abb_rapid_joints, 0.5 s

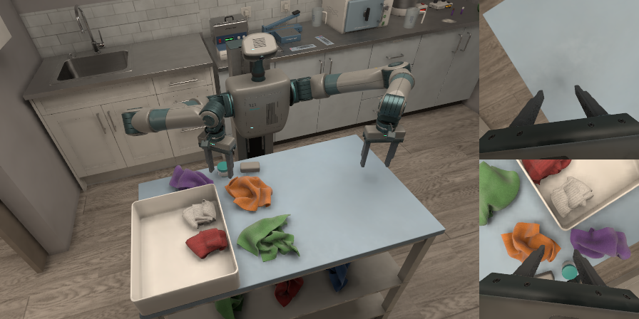R joints 123 53 -96 111 -64 102 -79, 506 -296 958, 1 -1 -100, -66 -75 0, 73. L joints 119 42 -103 89 111 -97 27, 628 288 930, 0 0 -100, -32 -95 0, 80. Torso joints 465. Base. Camera 1363 -387 1761, -74 14 -66, 25 96 -7
T_ROB_R: MoveAbsJ [123.1,52.9,-95.6,110.8,-64.4,102.2,-78.7], vmax, fine, tool0;
T_ROB_R: g_MoveTo 73.4;
T_ROB_L: MoveAbsJ [119.0,42.4,-103.3,89.0,111.1,-96.9,27.0], vmax, fine, tool0;
T_ROB_L: g_MoveTo 80.1;
Set_torso [465.2];
Set_base [0.0,0.0,0.0];

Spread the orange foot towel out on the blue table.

T_ROB_R: MoveAbsJ [118.6,55.2,-95.3,119.3,-67.2,97.9,-81.4], vmax, fine, tool0;
T_ROB_R: g_MoveTo 67.4;
Set_base [0.0,0.1,0.0];
